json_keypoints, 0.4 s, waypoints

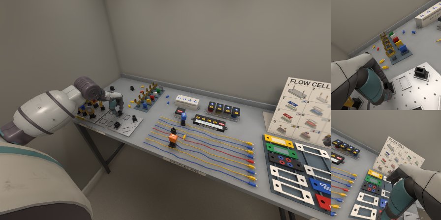R 629 -230 222, 0 0 -100, 100 0 0, 119, tips 21 -14 152, 30 130 154, 6 130 155. L 520 638 41, 0 -1 -100, -95 -31 0, 9, tips 22 -36 153, 24 -76 155, 9 -56 79. Base. Head 36 40. Camera 198 50 561, 62 45 -64, 59 -81 0
{"right": {"points": [628.7, -229.9, 342.3, 559.3, -229.9, 222.2, 698.3, -229.9, 222.3], "thumb": [21.3, -13.5, 151.9], "index": [30.0, 129.6, 153.6], "middle": [5.7, 130.2, 154.5]}, "left": {"points": [520.3, 639.1, 161.0, 506.5, 633.9, 41.1, 534.2, 642.9, 41.0], "thumb": [22.1, -36.2, 153.1], "index": [24.1, -75.6, 154.9], "middle": [9.0, -55.9, 79.1]}, "base": [0.0, 0.0, 0.000], "head": [0.628, 0.699]}

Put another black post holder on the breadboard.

{"right": {"points": [628.8, -229.9, 342.2, 559.3, -230.0, 222.2, 698.3, -230.0, 222.3]}, "left": {"points": [520.3, 639.4, 160.1, 503.3, 633.1, 40.2, 537.4, 644.1, 40.1], "thumb": [21.9, -31.6, 153.1], "index": [24.0, -80.4, 155.0], "middle": [9.0, -55.2, 79.7]}, "base": [0.0, -0.2, 0.000]}
